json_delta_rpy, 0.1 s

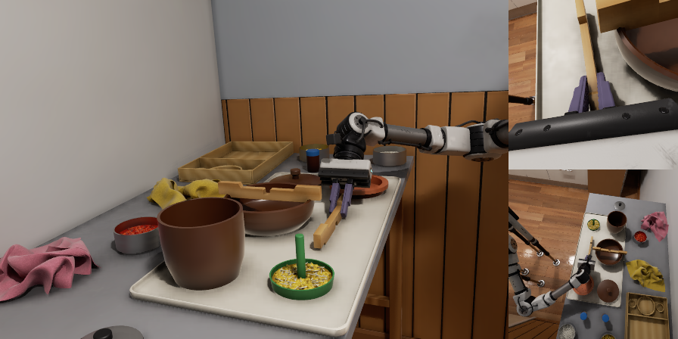R 627 247 24, -27 70 -66, 93 37 1, 13. Camera 92 984 375, 71 -66 -26, -69 -71 -8

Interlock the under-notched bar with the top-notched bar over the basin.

{"arm": {"position": {"x": 0.1, "y": 0.0, "z": 6.1}, "grip": 0.00}}
